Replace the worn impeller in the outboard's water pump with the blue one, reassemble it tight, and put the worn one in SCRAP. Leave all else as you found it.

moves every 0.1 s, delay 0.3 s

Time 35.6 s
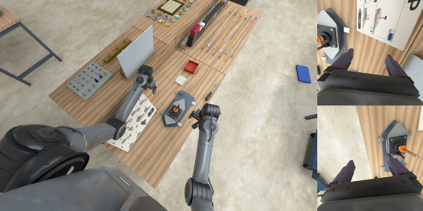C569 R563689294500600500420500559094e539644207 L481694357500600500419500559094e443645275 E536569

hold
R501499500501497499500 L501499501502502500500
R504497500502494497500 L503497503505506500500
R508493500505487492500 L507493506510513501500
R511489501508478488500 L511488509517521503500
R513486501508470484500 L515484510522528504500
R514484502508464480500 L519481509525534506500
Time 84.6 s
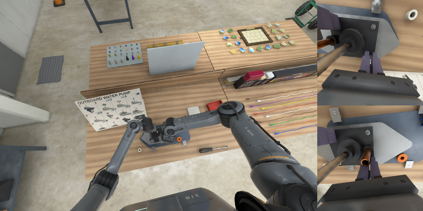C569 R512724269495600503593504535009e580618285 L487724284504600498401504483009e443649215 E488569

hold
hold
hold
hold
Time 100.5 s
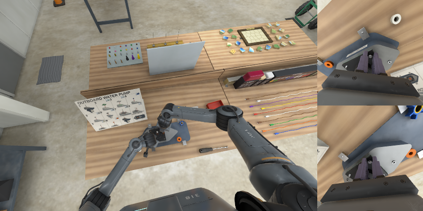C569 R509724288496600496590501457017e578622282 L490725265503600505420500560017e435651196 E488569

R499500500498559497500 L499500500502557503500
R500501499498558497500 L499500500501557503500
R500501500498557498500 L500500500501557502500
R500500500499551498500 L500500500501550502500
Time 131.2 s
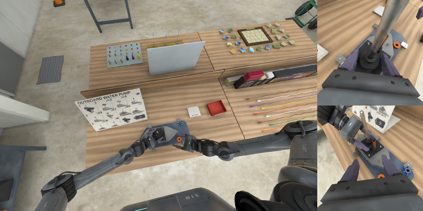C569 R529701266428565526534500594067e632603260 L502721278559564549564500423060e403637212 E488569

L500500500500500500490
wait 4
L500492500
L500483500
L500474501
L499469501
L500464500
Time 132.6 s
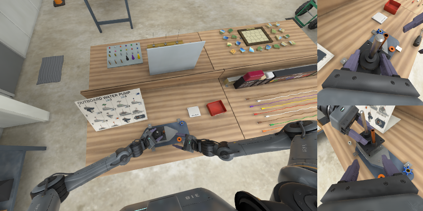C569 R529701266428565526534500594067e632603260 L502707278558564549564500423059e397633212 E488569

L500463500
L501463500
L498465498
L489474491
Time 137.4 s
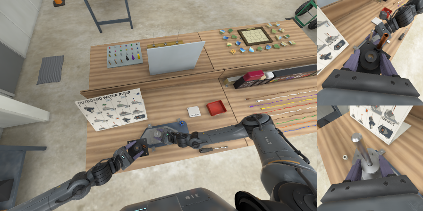C569 R497710277428565526534500594050e607619272 L473676254559564549564500423059e369600190 E488569

R499462500e511481507
R501463500e511482504
R504466501e513482501
R511472502e517481497
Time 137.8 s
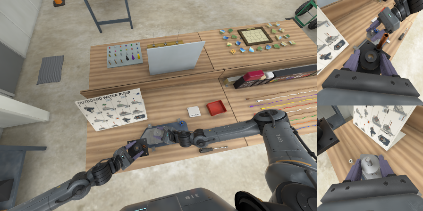C569 R497693277428565526534500594050e614611274 L473676254559564549564500423059e369600190 E488569

R527486504e527479488
R542500506e533478480
R547512505e530482477
R544521505
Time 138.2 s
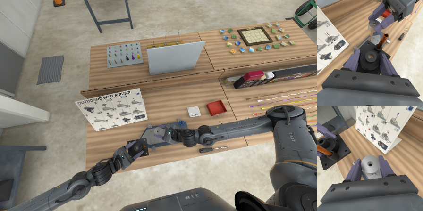C569 R500678278428565526534500594050e620603274 L473675254558564549564500423059e369599190 E488569

R538532505
R536539505
R534542505
R534542504
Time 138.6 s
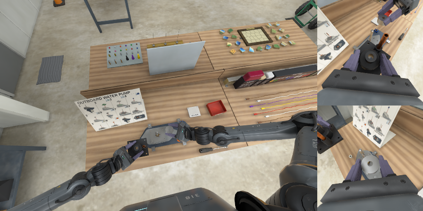C569 R518682280428565526534500594050e632595265 L473675254559564549564500423059e368600190 E488569

R533542504
R533542504
R534542504e491516500
R533542504
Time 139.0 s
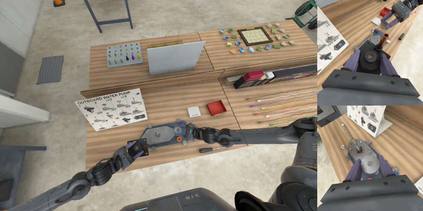C569 R534700282428564526534500594050e634598261 L473675254558564549564500423059e368600190 E488569

R528539505
R522536503
R512532502
R504527501
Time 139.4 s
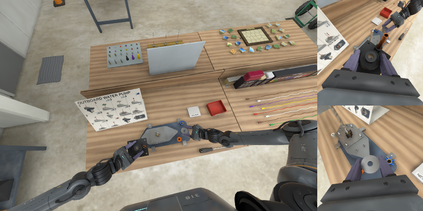C569 R549719284428564526534500594050e630605260 L473676254558564549564500423059e369600190 E488569

R500519500
R500512500500500500517
hold
R500501501
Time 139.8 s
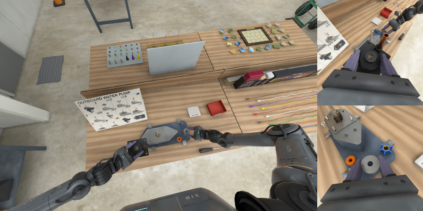C569 R555733285428564526534501594050e624615259 L473676254558564549564500423059e369600190 E488569

hold
R500500500
hold
hold
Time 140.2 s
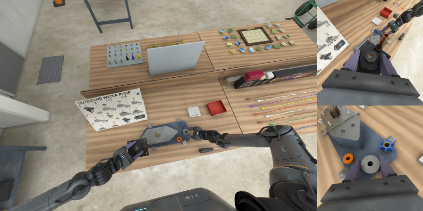C569 R555736284428564525534501594059e622617259 L473676254559564549564500423059e369600190 E488569

hold
R507492498
R515484495
R519480493
R514479492500500500484
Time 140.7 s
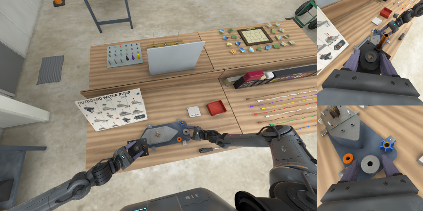C569 R555736284428564525534501594067e622617259 L473676254559564549564500423059e369600190 E488569

R495481492
R476484493
R461487493
R456488493e491504510
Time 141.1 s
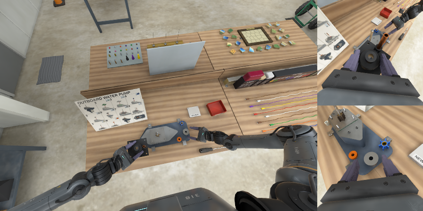C569 R561727281428565526534500594067e630609257 L473676254559564549564500423059e369600190 E488569

R454488493
R454488493
R454488493
R454489493
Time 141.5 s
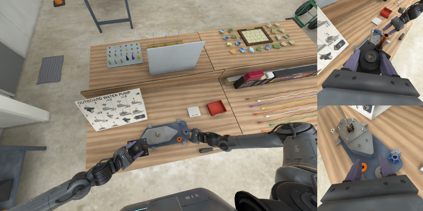C569 R544721278428564526534500594051e629608259 L473676254559564549564500423059e369600190 E488569

R454488493
R456489493
R463491494e482510509
R473493496e485507508
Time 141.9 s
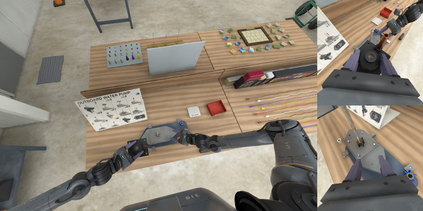C569 R524716275428564526534500594051e623613263 L473676254558564549564500423059e369600190 E488569

R486496498
hold
hold
hold
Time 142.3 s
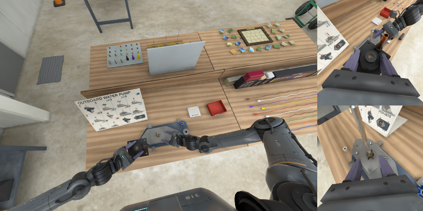C569 R510713273428564526534500594051e616617267 L473676254558564549564500423059e369600190 E488569

hold
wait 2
R491503504
R482507507
R477513508501501500500
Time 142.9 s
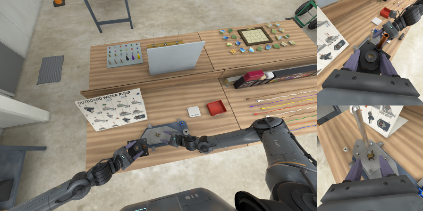C569 R509712273428564526534500594051e615617267 L473676254559564549564500423059e369600190 E488569

R478518507
R484517505
R490513504
R494511502
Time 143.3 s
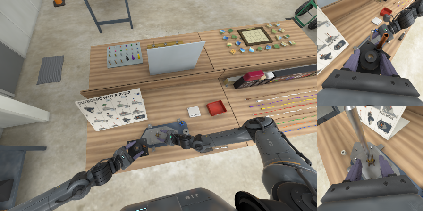C569 R502717276428564527535500594051e610621268 L473676254558564549564500423059e369600190 E488569

R495509501
R497505501
hold
hold
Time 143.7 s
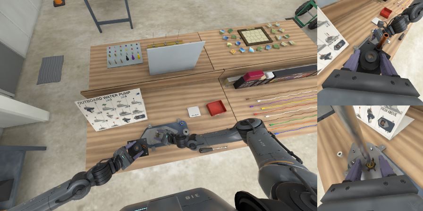C569 R497723277428564527535500594051e603626268 L473676254558564549564500423059e369600190 E488569

R500500500500500500473
hold
hold
hold
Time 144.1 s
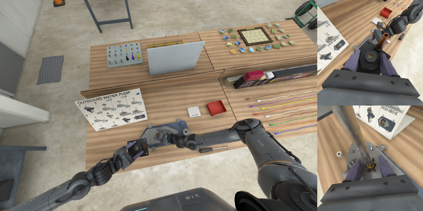C569 R497723278428564527535500594051e602627268 L473676254559564549564500423059e369600190 E488569

hold
hold
hold
hold
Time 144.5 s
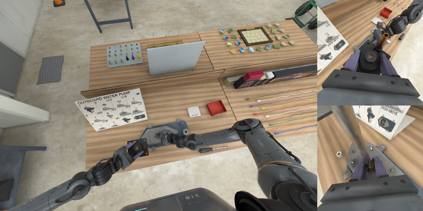C569 R497723278428564527535500594028e601627268 L473676254559564549564500423059e369600190 E488569

R500488500500500500494
R500475500
R500465500
R501459500500500501504
R501458500
R501459500e513480509
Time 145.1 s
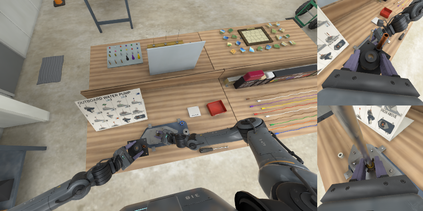C569 R497719278429565527535499594029e604624269 L473676254559564549564500423059e369600190 E488569

R501460500e512481508
R501460500
R501460500
R501461500
